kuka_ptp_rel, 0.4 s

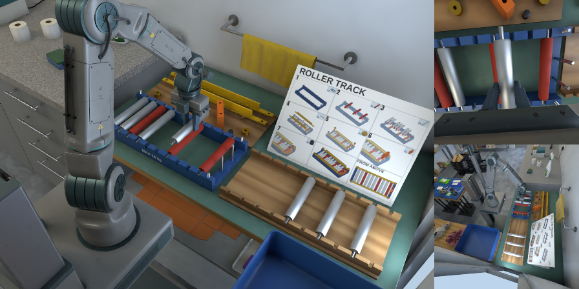R joints -26 15 -26 125 10 41 -7, 446 17 125, 1 0 -100, 0 -100 0, 27. Torso joints 476. Base. Camera -247 -539 912, 59 39 -70, 56 -83 1

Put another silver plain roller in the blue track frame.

PTP_REL {A1 -7.84, A2 3.87, A3 4.27, A4 -1.03, A5 0.74, A6 -2.95, A7 11.56}
GRIP(0.0)
